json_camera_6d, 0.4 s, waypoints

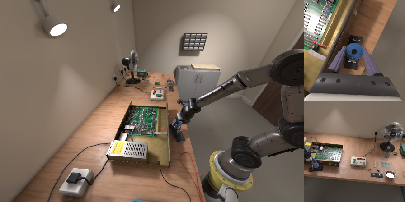R 171 149 676, -11 53 84, 97 -15 22, 52. Camera 576, 0 -83 -56
{"arm": {"position": [0.171, 0.149, 0.676], "rotation": [-0.238, -0.834, 0.498, 0.965, -0.147, 0.215], "gripper": 0.052}}

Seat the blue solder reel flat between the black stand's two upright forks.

{"arm": {"position": [0.172, 0.178, 0.696], "rotation": [-0.229, -0.836, 0.500, 0.968, -0.140, 0.209], "gripper": 0.043}}
